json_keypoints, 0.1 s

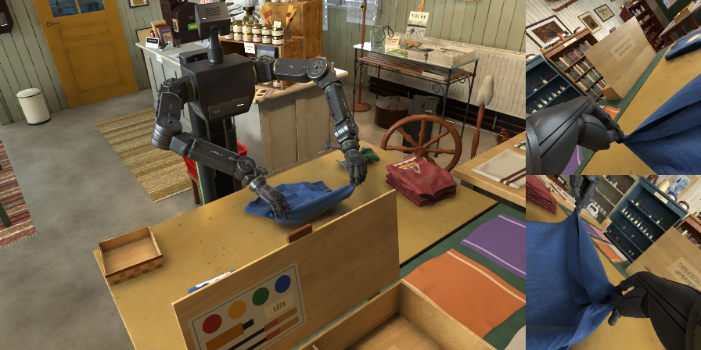R 658 -100 65, 28 8 -96, 92 28 29, 0, tips 18 60 93, 17 72 108, 5 28 99, -11 57 103, -23 58 91. L 741 151 133, 34 -17 -93, -83 41 -38, 0, tips 10 -41 103, 18 -38 104, 3 -44 106, -11 -38 102, -23 -40 92. Base. Camera 1600 -670 888, -75 41 -52, 52 85 -8
{"right": {"points": [624.5, -110.3, 179.3, 649.1, -102.9, 61.6, 667.4, -97.4, 67.5], "thumb": [18.1, 60.1, 93.4], "index": [17.3, 72.1, 107.8], "middle": [4.5, 27.6, 99.3], "ring": [-10.9, 56.6, 102.5], "little": [-23.1, 58.2, 91.5]}, "left": {"points": [700.3, 171.2, 244.1, 732.3, 154.8, 129.2, 748.9, 146.6, 136.7], "thumb": [10.1, -40.7, 102.6], "index": [17.9, -38.4, 104.2], "middle": [3.2, -43.6, 106.1], "ring": [-10.5, -38.5, 102.4], "little": [-23.0, -40.1, 92.1]}, "base": [0.0, 0.0, 0.000]}

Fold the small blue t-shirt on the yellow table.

{"right": {"points": [631.6, -110.2, 173.3, 656.3, -102.9, 55.7, 674.6, -97.4, 61.6], "thumb": [18.1, 70.3, 84.7], "index": [17.3, 60.3, 107.8], "middle": [4.5, 27.3, 99.1], "ring": [-10.4, 57.1, 102.5], "little": [-23.1, 58.3, 91.5]}, "left": {"points": [709.6, 170.5, 235.0, 742.8, 154.0, 120.4, 759.4, 145.8, 128.1], "thumb": [19.2, -73.7, 78.0], "index": [15.1, -19.3, 92.3], "middle": [4.4, -29.3, 98.1], "ring": [-10.5, -39.1, 102.2]}, "base": [0.0, -0.2, 0.000]}
